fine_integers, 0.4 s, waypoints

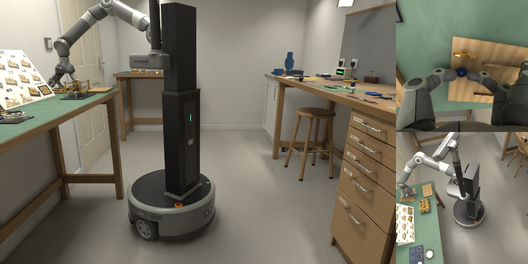R 643 271 900, 3 2 -100, 87 48 4, 18, tips 0 -22 158, 30 125 157, 0 19 160, -30 125 157. Base. Camera -1026 1202 1130, 53 -79 -30, -83 -56 0
64305,27067,90031,15879,26894,575,1818,0,-2247,15818,3034,12495,15652,0,1901,16013,-3034,12490,15675,0,0,0

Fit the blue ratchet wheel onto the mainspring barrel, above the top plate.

64313,27074,90032,15874,26855,468,189,0,-2066,15669,3034,12045,16052,0,1394,15830,-3034,12090,16025,16,1,0
